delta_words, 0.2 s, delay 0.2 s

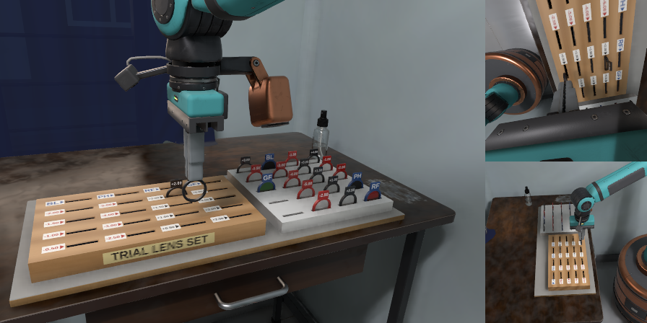R -62 208 507, 0 100 0, -41 0 91, 2. Camera 338, 2 35 94, 100 -4 0

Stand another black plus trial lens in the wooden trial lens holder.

R left 1 down 21 tipaway 0 close 2
